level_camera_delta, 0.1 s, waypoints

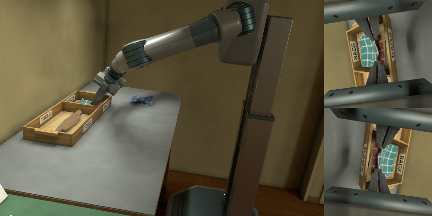R -291 543 1600, -52 85 -5, -85 -51 12, 4. L -304 544 1499, -49 85 19, 85 51 -11, 4. Base. Camera 604, 3 34 94, 99 -10 0

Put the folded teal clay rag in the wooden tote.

R500497501500500500510 L500497499500500500510 B500500500
